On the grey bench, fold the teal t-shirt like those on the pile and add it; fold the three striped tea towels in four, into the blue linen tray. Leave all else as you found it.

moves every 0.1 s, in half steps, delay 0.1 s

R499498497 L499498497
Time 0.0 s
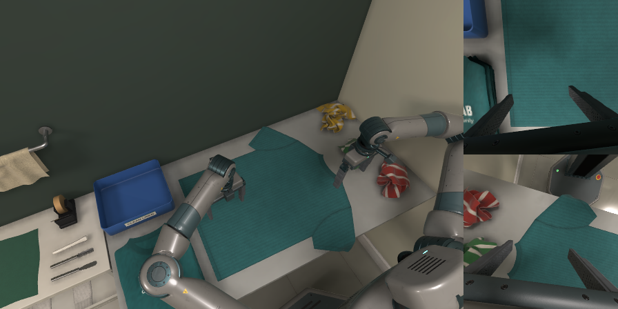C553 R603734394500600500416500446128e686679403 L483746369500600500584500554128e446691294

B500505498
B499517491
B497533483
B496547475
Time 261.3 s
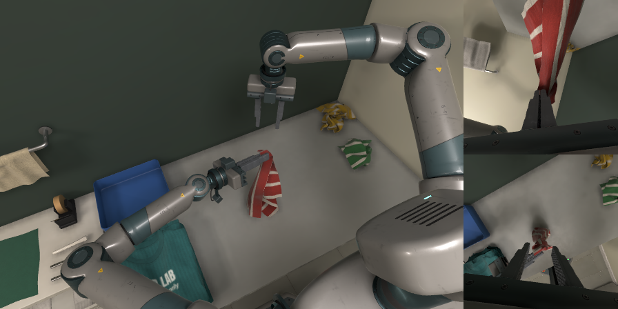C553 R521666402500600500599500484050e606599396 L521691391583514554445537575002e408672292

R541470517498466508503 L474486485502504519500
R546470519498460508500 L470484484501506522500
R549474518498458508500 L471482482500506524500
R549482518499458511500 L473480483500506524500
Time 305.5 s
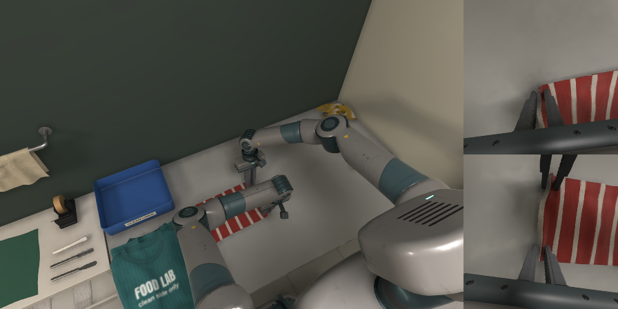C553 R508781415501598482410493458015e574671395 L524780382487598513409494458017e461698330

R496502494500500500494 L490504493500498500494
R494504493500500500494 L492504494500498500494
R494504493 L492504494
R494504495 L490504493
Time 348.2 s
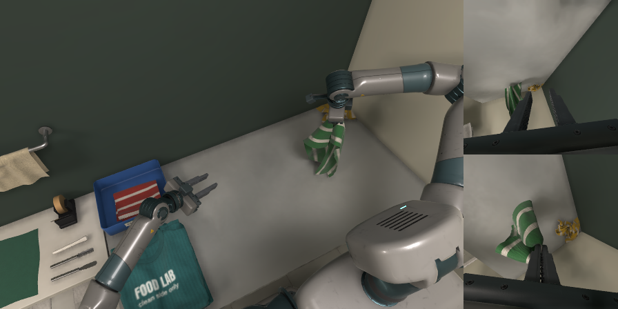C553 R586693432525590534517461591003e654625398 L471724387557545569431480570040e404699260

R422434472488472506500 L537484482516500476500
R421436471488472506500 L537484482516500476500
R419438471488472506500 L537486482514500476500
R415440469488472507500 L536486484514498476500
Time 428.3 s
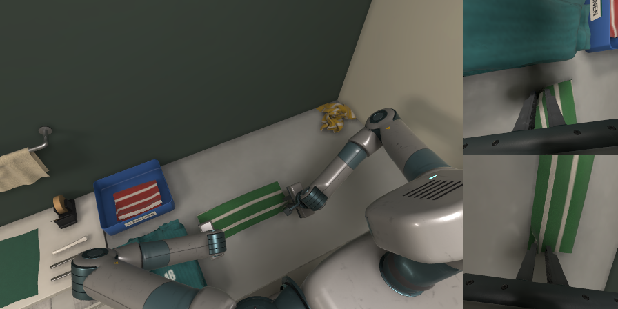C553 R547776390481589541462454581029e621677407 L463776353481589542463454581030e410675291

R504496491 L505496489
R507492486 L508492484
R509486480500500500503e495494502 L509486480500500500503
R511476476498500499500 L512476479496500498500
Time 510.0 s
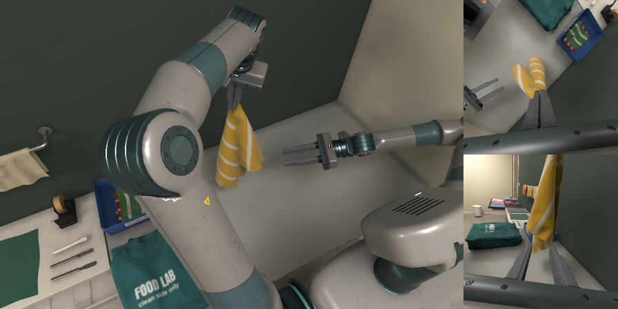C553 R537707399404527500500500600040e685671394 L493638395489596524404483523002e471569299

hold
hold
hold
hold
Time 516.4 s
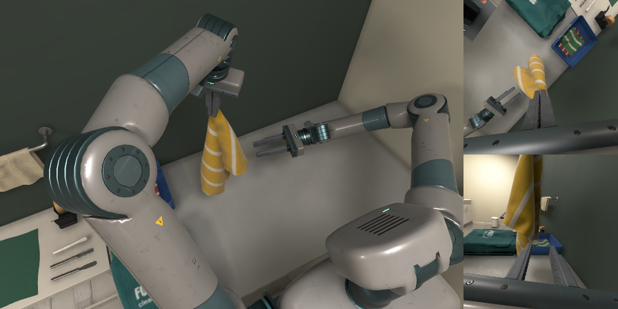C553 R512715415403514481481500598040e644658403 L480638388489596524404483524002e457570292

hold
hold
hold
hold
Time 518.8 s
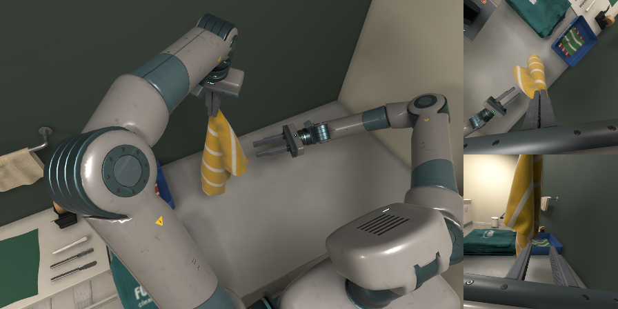C553 R512715415403514481481500598040e644658403 L480638388489596524404483524002e457570292

hold
hold
hold
hold
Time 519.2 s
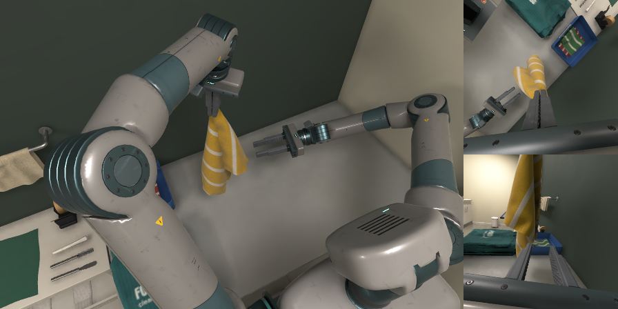C553 R512715415403514481481500598040e644658403 L480638388489596524404483524002e457570292

hold
hold
hold
hold
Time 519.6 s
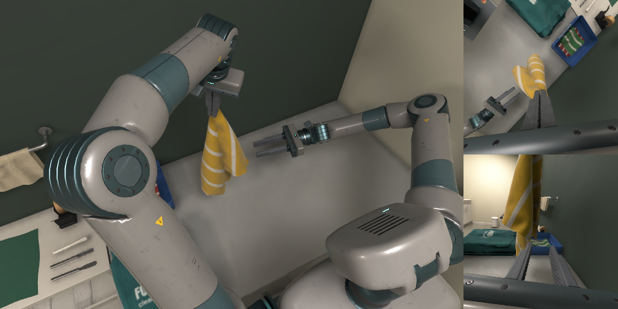C553 R512715415403514481481500598040e644658403 L480638388489596524404483524002e457570292

hold
hold
hold
hold
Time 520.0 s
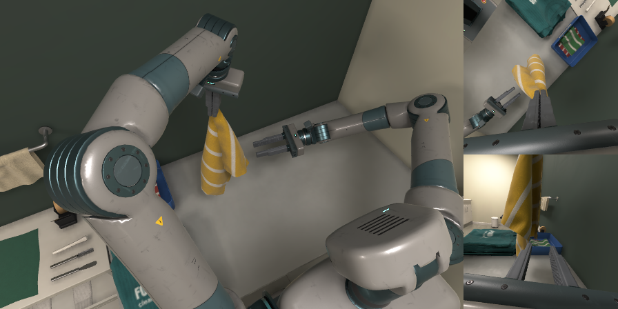C553 R512715415403514481481500598040e644658403 L480638388489596524404483524002e457570292

hold
hold
hold
hold
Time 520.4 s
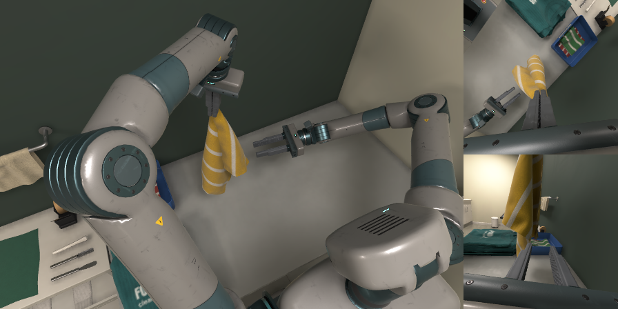C553 R512715415403514481481500598040e644658403 L480638388489596524404483524002e457570292

hold
R487500494501496498497
R476502491501492498500
R456506486501486498495
R444508483501484498493
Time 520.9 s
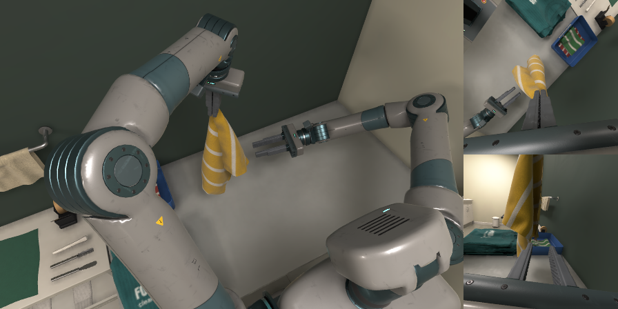C553 R511715415403514480480500598037e642658404 L480638388488596524404483524002e457570292

R434510480501480498500
R432510480501480498500
R440508481501482498500
R452506484501486498500
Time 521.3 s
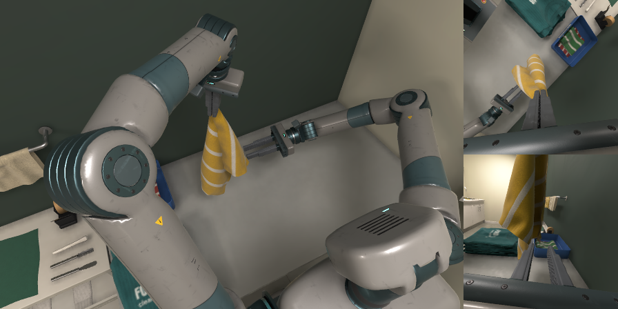C553 R501717413406515470470500595030e630657407 L479638388489596524404483524002e457570292

R472502489
R485500493500496500497
hold
R499498497
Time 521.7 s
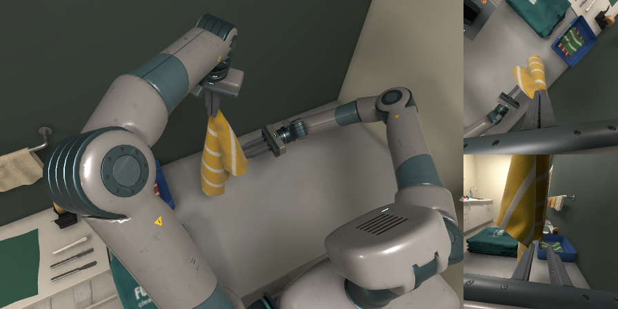C553 R495718411408516464464500593027e621657409 L479638388489596524404483524002e457570292

hold
hold
hold
hold
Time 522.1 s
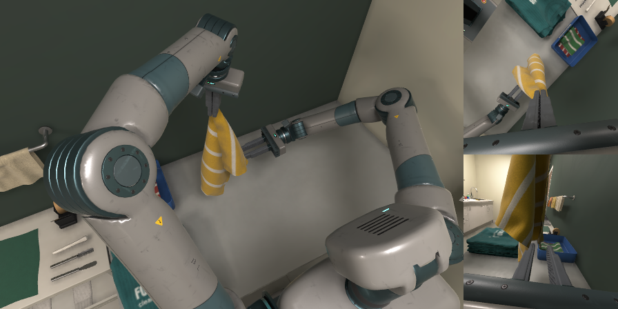C553 R495718411408515464464500593027e621657409 L479638388489596524404483524002e457570292

hold
hold
hold
hold
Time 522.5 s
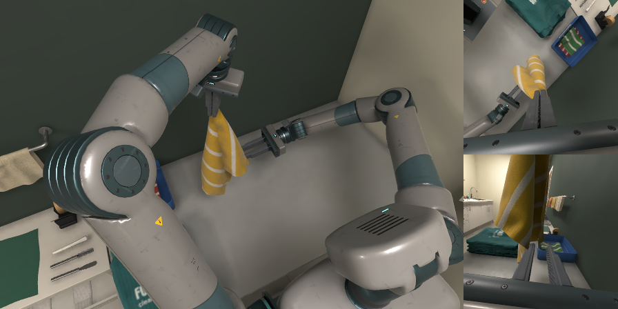C553 R495718411408515464464500593027e621657409 L479638388489596524404483524002e457570292

hold
hold
hold
hold
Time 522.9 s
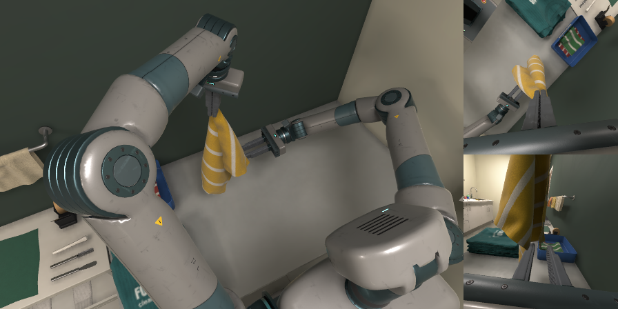C553 R495718411408515464464500593027e621657409 L479638388489596524404483524002e457570292

hold
R492502494
R482506492
R469510486
R458512481
R451512477
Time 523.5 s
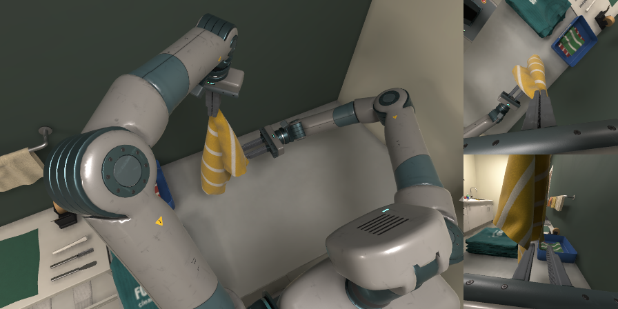C553 R493719411408515464464500593027e619658409 L480638388489596524404483524002e457570292

R449510476
R456506482
R466504484
R478502490
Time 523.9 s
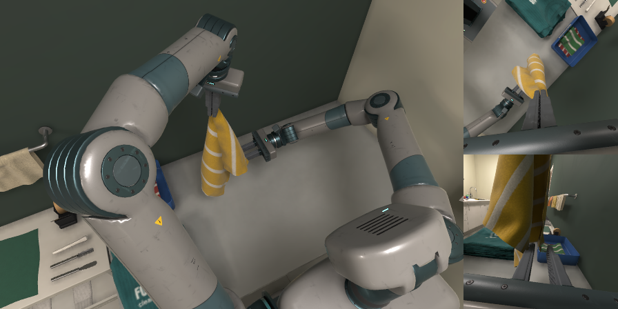C553 R485721407408515464463500593027e614661410 L479638388489596524404483524002e457570292

hold
hold
R499498497500500500487
hold
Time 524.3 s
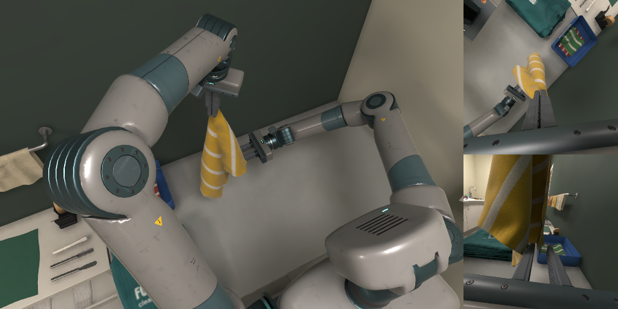C553 R483721406408516464464500593027e611661410 L479638388489596524404483524002e457570292

hold
hold
R502498496500500500486
hold
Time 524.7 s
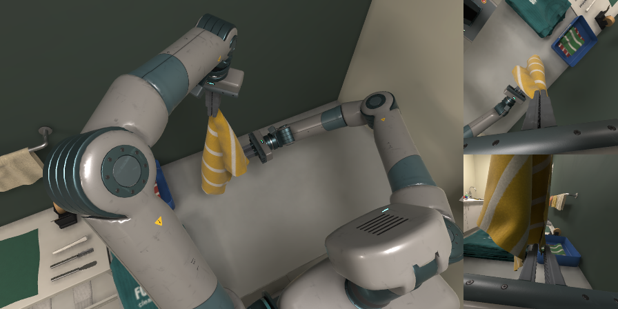C553 R483721406408515464464500593014e611661410 L479638388489596524404483524002e457570292

hold
hold
hold
hold
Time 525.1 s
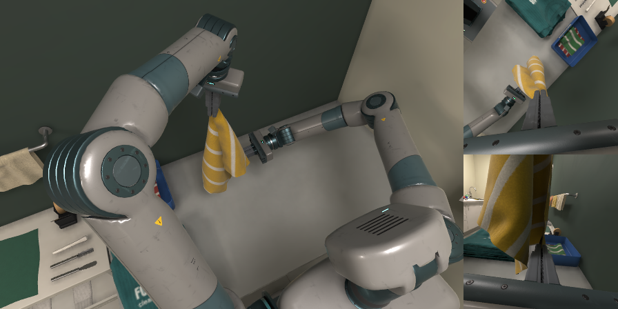C553 R483721406408515464464500593001e612661410 L479638388489596524404483524002e457570292

hold
hold
hold
hold
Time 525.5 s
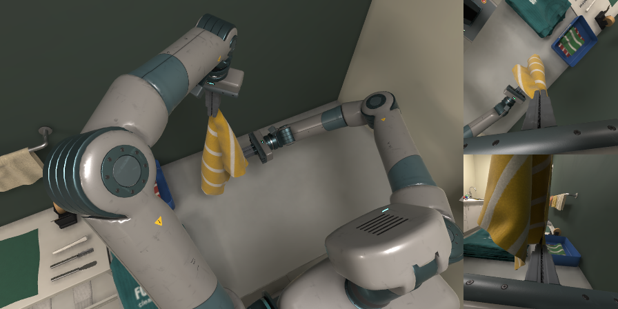C553 R483721406408515464464500593001e612661410 L479638388489596524404483524002e457570292

R499498497
hold
hold
hold
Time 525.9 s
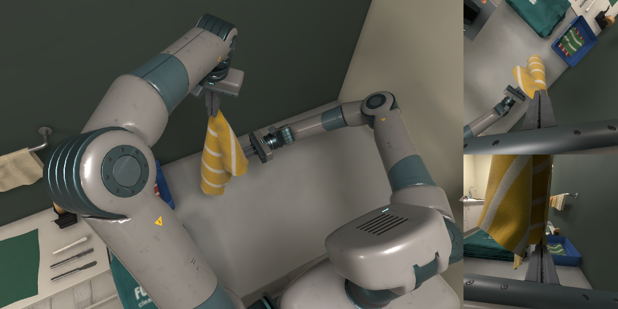C553 R483721406408515464464500593001e611661410 L479638388489596524404483524002e457570292

hold
hold
hold
hold
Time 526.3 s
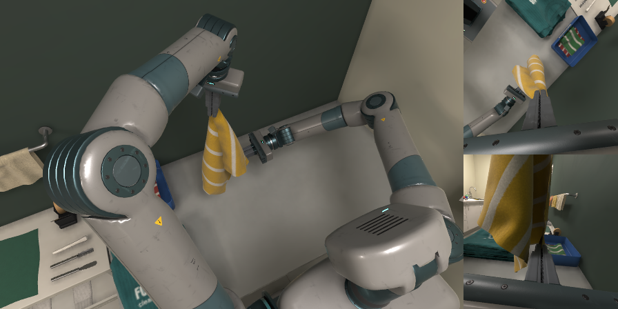C553 R483721406408515464464500593001e611661410 L479638388489596524404483524002e457570292

hold
hold
hold
hold
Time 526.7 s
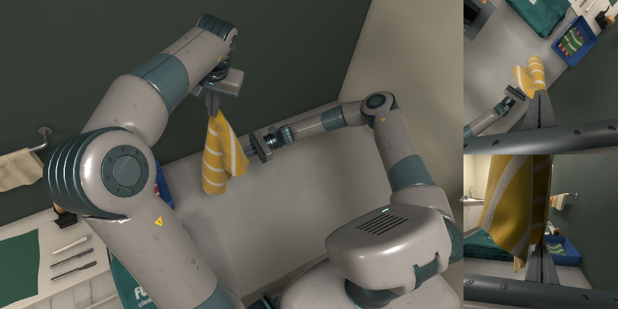C553 R483721406408515464464500593001e611661410 L479638388489596524404483524002e457570292

hold
hold
hold
hold
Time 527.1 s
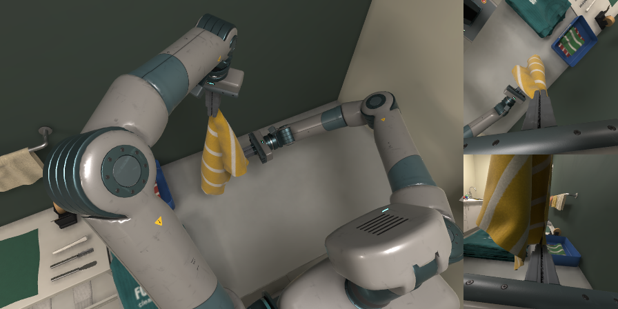C553 R483721406408515464464500593001e611661410 L479638388489596524404483524002e457570292

hold
hold
R507496499501506498500 L500502496500502500500
R518494499501514498500 L497506492499506502500e480510510
R530490501501524498500 L497512488499512502500e468516512
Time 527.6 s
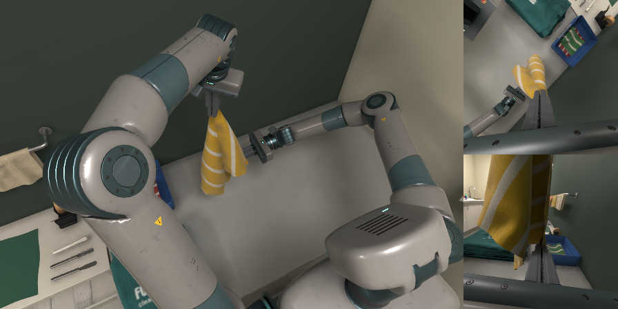C553 R483721407408516465465500594001e612661410 L479639388489596524405483524002e457570292

R542488500501532498500 L494516484497516503500e459522512
R549486499500536500500 L494520480497518503500e456524508
R553484496501538498500 L490522478497518503500e456526508
R551482495502534496500 L490524478497516503500e454528509
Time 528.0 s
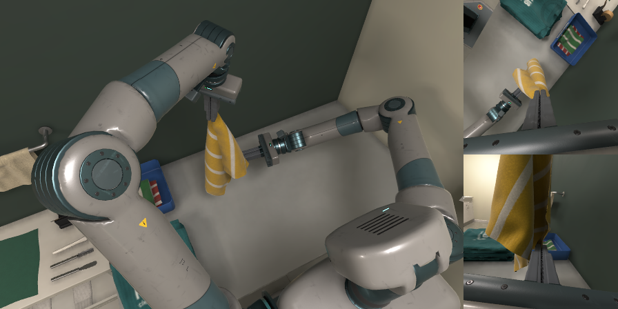C553 R489720407403517482481500598001e626665408 L478641386489597523407482533002e452572292

R547482493503530495500 L490524480497516503500e459528507
R549482490505526489500 L488526479497516503500
R552482487508522482500 L485528475497518503500
R559476483510518474500 L483534470497518503500
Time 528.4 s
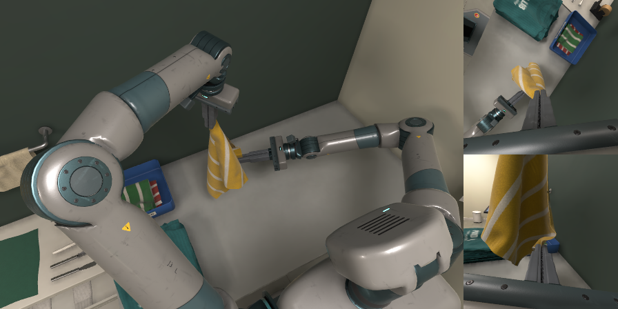C553 R497717406402521498498499600001e644681401 L477646383490597522411481541002e445576292

R561468482512516468500 L483538466497520503500
R558466479513516467500e534474489 L481540465497520503500
R557466478514516465500 L479540464497520503500
R554466479513514466500 L481540465497520503500
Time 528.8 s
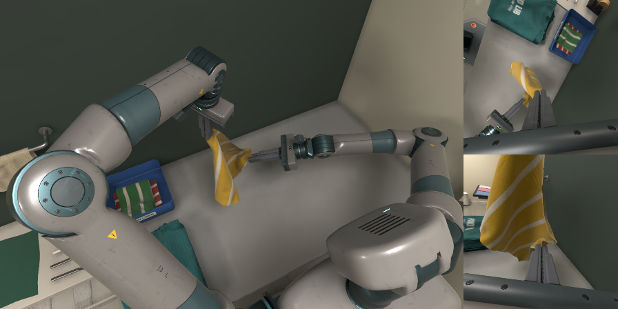C553 R507713403408537509507492599001e653687395 L474652379491597522416481551002e439578290

R552466478513510466500 L481540465497520503500
R549468479513504466500 L484540464497520503500
R548470478512496464500 L486540465497520503500
R545474479512490464500 L486538465497518503500
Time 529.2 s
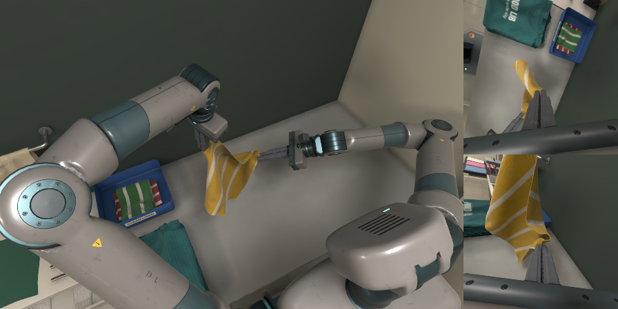C553 R515708400416552517510483598001e656678396 L471659373491597521423480560002e433581288

R543474478511488463500 L486538465497518503500e475516488
R543474478511486463500 L486538465497518503500
R541474479511486463500 L488538464497518503500
R539474478511486463500 L489538462497518503500
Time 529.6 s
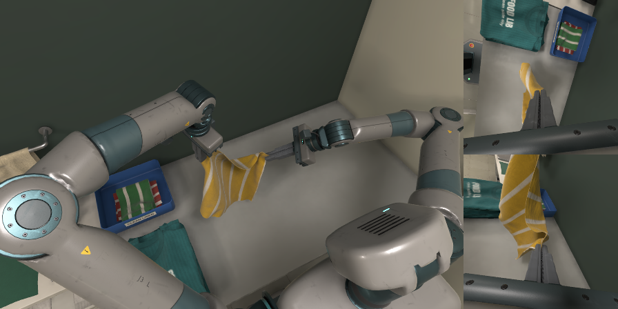C553 R523704398427567516499476597001e656667397 L469665368492598520429480568002e429584285

R536474479512486464500 L488538464497518503500
R534474478512486464500e465436514 L488538464497518503500
R531474477511488463500e459434516 L490538465497518503500
R529474476508488464500e451434515 L492536465497518503500
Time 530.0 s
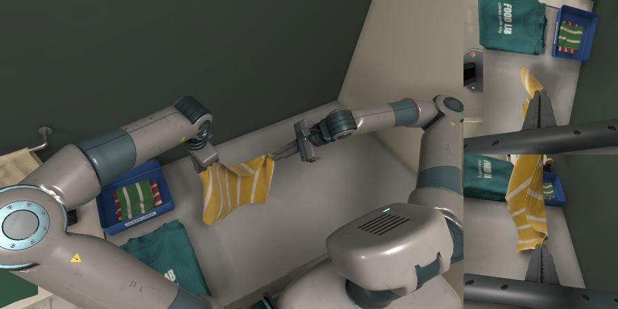C553 R528700395441579515486471595001e652657399 L467671363492598519437481575002e425587283

R528474473504490462500 L494536466497516503500
R528472473504490462500 L495536467497516503500
R526472472503492460500 L495538467497516503500
R525472474503492460500 L495538467497516503500
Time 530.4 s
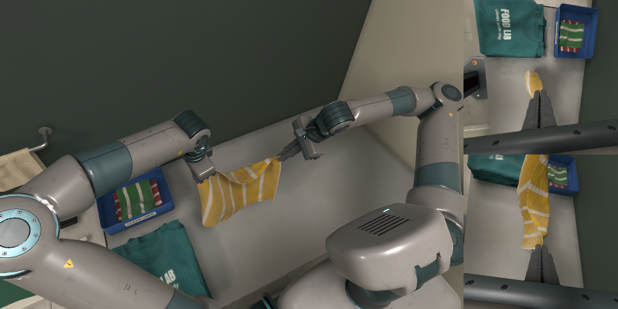C553 R533696391457589515475472593001e644646402 L466678358492598517444481581002e421590281

R525472474503492460500 L495536467497516501500e483516494
R525472474502492461500 L497536468497516501500
R526472472502492461500 L498536466497516501500
R523474475503492464500 L501534470497514503500
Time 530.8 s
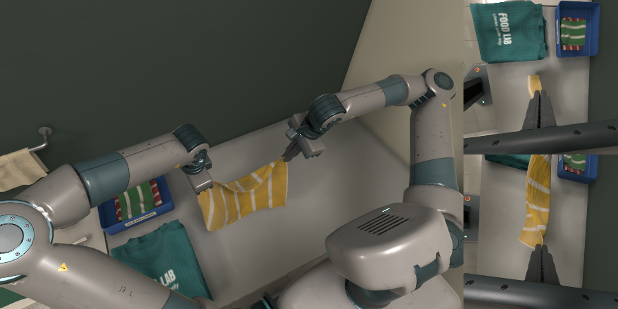C553 R537692387477596515466477591001e634636403 L465684353493598517452482586002e418592280

R518478480503492470500 L501528474497512503500
R513484486503494479500 L501518483
L501508489500506500500
L503502495
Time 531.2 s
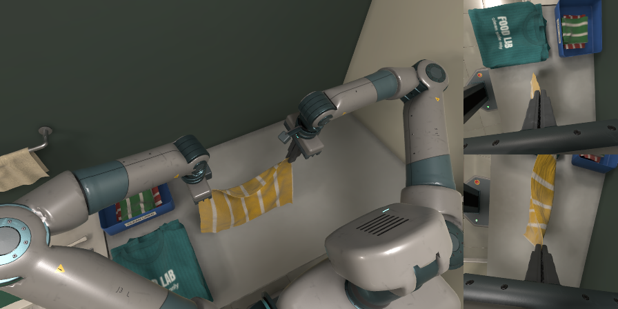C553 R539689384492598516459482589001e625629404 L465688350492599515458483589002e416594279

R503498497499500497500 L503500497500502500500
R502498496 L503498497
hold
L501498498
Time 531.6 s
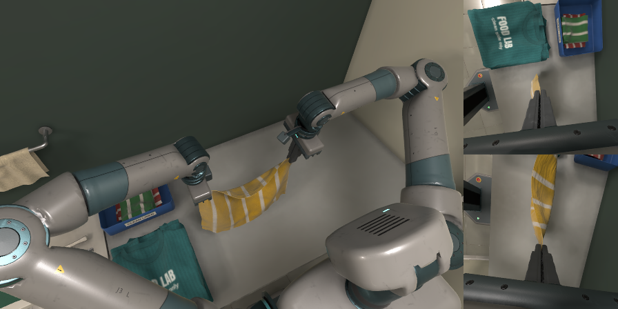C553 R540688384493599516459483589001e623628404 L465689349493599516459483589002e416595279

hold
hold
R503498497 L499498497
hold
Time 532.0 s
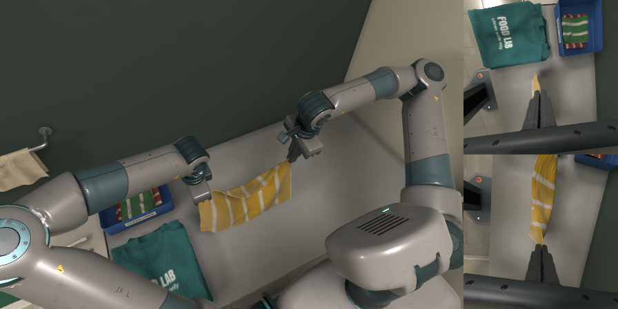C553 R540688384493599516459483589001e623628404 L465689349493599515458483589002e416595279

hold
hold
hold
hold
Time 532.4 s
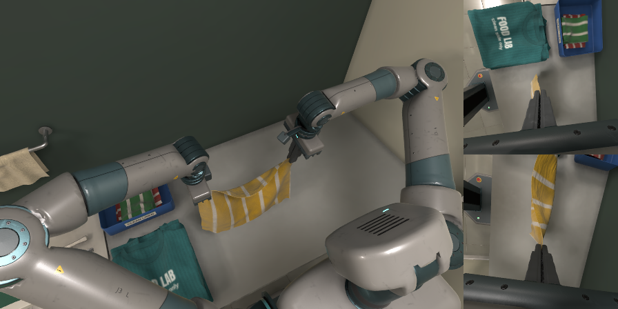C553 R540688384493599516459483589001e623628404 L465689349493599515458483589002e416595279

hold
hold
hold
hold
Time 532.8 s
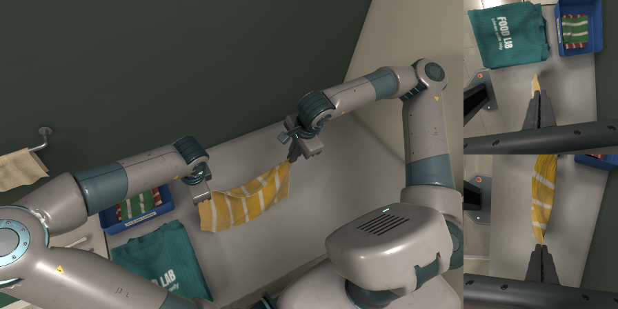C553 R540688384493599516459483589001e623628404 L465689349493599515458483589002e416595279

hold
hold
hold
hold
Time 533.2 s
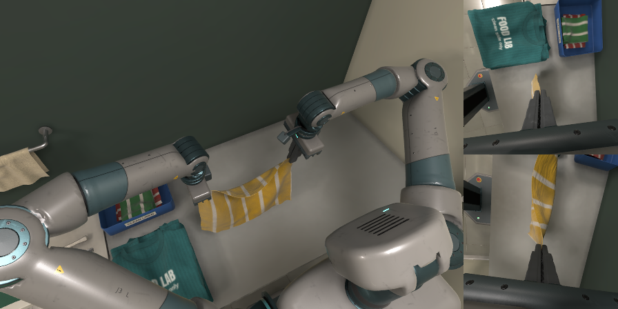C553 R540688384493599516459483589001e623628404 L465689349493599515458483589002e416595279

hold
hold
hold
hold
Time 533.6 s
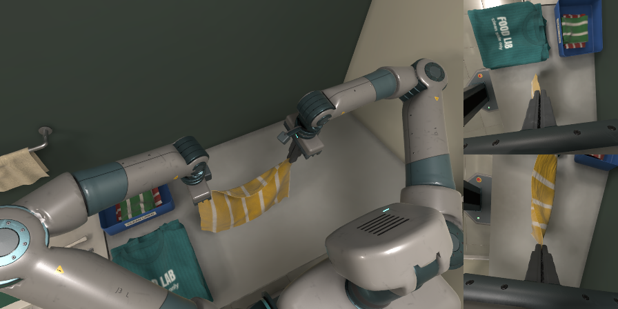C553 R540688384493599516459483589001e623628404 L465689349493599515458483589002e416595279

hold
R504506500 L499504497
R508512502 L500510496
R512524503 L498520495
